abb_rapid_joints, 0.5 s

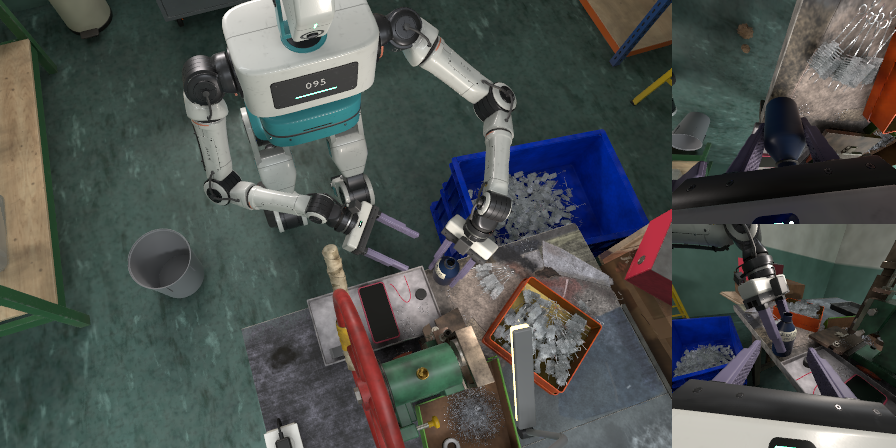R joints 22 12 -49 104 -157 38 2, 506 131 98, 59 74 -32, 79 -62 1, 86. L joints 53 45 -53 84 -103 69 144, 582 213 44, 28 -40 -87, 88 47 6, 61. Torso joints 256. Camera 800 -158 1258, -34 11 -93, 31 95 0
T_ROB_R: MoveAbsJ [21.8,11.7,-48.6,104.1,-157.5,37.6,2.4], vmax, fine, tool0;
T_ROB_R: g_MoveTo 85.7;
T_ROB_L: MoveAbsJ [53.1,44.9,-53.5,83.8,-102.7,69.0,144.4], vmax, fine, tool0;
T_ROB_L: g_MoveTo 60.7;
Set_torso [256.5];

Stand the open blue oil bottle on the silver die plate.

T_ROB_R: MoveAbsJ [21.8,11.7,-48.6,104.1,-157.4,37.6,2.4], vmax, fine, tool0;
T_ROB_L: MoveAbsJ [59.8,42.3,-51.5,80.5,-100.8,74.7,151.8], vmax, fine, tool0;
T_ROB_L: g_MoveTo 52.8;
